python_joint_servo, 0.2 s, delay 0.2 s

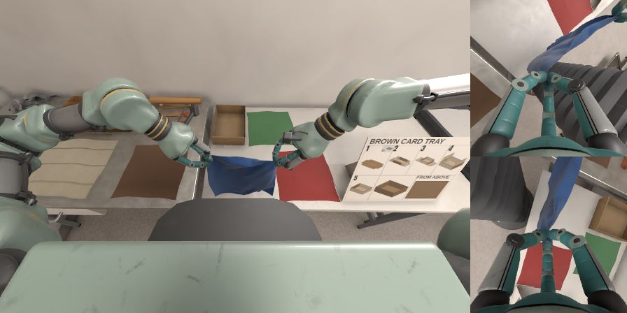R joints 118 54 -123 139 112 -51 101, 341 -132 1095, 1 47 -88, 98 -17 -8, 1, tips 0 -9 146, 6 5 147, -8 2 147. L joints 74 50 -70 138 -113 84 -33, 343 85 1094, 0 -53 -85, -7 -84 53, 0, tips 0 6 148, 8 -6 149, -6 -3 149. Torso joints 472. Base. Head 0 57. Camera 95 -1 1495, 54 0 -84, 0 -100 0
right.servo_j([2.054, 0.939, -2.152, 2.422, 1.958, -0.888, 1.762])
right.gripper.move(0.001)
right.move_thumb(0.000, -0.009, 0.146)
right.move_index(0.006, 0.005, 0.147)
right.move_middle(-0.008, 0.002, 0.147)
left.servo_j([1.286, 0.879, -1.220, 2.406, -1.976, 1.458, -0.576])
left.gripper.move(0.000)
left.move_thumb(0.000, 0.006, 0.148)
left.move_index(0.008, -0.006, 0.149)
left.move_middle(-0.006, -0.003, 0.149)
torso.move(0.472)
base.move(0.000, 0.000, 0.000)
head.move(-0.001, 0.994)

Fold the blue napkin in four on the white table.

right.servo_j([2.050, 0.941, -2.152, 2.422, 1.961, -0.889, 1.750])
right.gripper.move(0.005)
right.move_thumb(0.000, 0.005, 0.139)
right.move_index(-0.012, -0.007, 0.135)
right.move_middle(0.011, -0.007, 0.135)
left.servo_j([1.287, 0.880, -1.220, 2.406, -1.972, 1.460, -0.578])
left.gripper.move(0.015)
left.move_thumb(0.000, -0.011, 0.139)
left.move_index(-0.014, 0.009, 0.134)
left.move_middle(0.016, 0.009, 0.134)
